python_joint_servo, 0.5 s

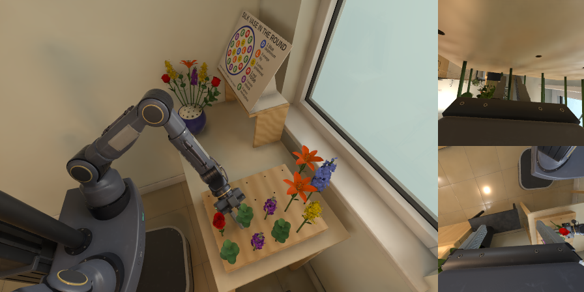R joints 35 -13 19 82 -15 104 -20, 283 -377 409, 0 0 -100, 0 100 0, 110. L joints -10 59 -5 98 -76 -35 24, 557 -56 32, 38 -78 -50, 90 44 0, 21. Torso joints 518. Base. Camera 458 -298 806, 8 63 -77, 98 -20 -6
right.servo_j([0.602, -0.230, 0.340, 1.432, -0.270, 1.823, -0.349])
right.gripper.move(0.110)
left.servo_j([-0.178, 1.025, -0.080, 1.706, -1.324, -0.607, 0.411])
left.gripper.move(0.021)
torso.move(0.518)
base.move(0.000, 0.000, 0.000)

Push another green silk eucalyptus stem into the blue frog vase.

left.servo_j([-0.188, 1.040, -0.074, 1.686, -1.321, -0.596, 0.419])
left.gripper.move(0.000)
